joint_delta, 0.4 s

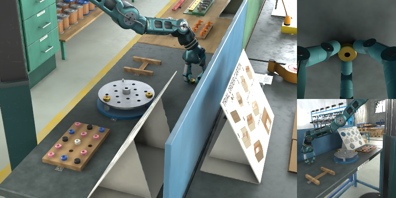R joints -8 41 36 -34 -50 -123, 630 31 18, 0 0 -100, -84 55 0, 24, tips 0 -20 153, 18 10 153, -18 10 153. Torso joints 794. Base. Camera -157 -1552 940, 30 81 -50, 94 -34 1

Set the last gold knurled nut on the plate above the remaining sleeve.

R501492532513484477481t500522489i475485483m527485482 B500500500
